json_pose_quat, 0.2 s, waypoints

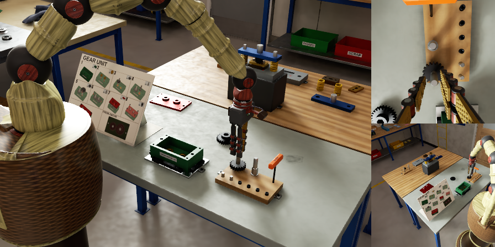R 569 -399 106, 0 0 -100, -100 -8 0, 30. Base. Camera -575 -1124 981, 66 56 -50, 65 -76 0
{"arm": {"position": [0.569, -0.399, 0.106], "rotation": [0.002, 0.736, -0.677, 0.001], "gripper": 0.030}, "base": [0.000, 0.000, 0.000]}

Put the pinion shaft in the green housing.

{"arm": {"position": [0.568, -0.399, 0.096], "rotation": [0.002, 0.736, -0.677, 0.003]}}
